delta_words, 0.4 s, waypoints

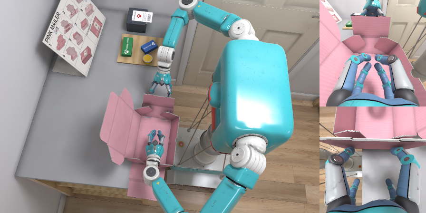R 61 1187 603, -8 81 -58, -63 41 66, 104, tips 0 -59 123, 59 0 123, 0 58 123, -58 0 123. L 43 1184 400, 11 28 95, 71 -69 12, 15, tips 0 15 123, 14 0 123, 0 -14 124, -14 0 123. Base. Camera 2115, 4 91 41, 100 -5 0

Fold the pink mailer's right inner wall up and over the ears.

R right 0 tipaway 0 open 1t500500500i501500500m500501500r500500500 L down 5 near 2 close 15t500491500i492500500m500509500r508500500 B500500500
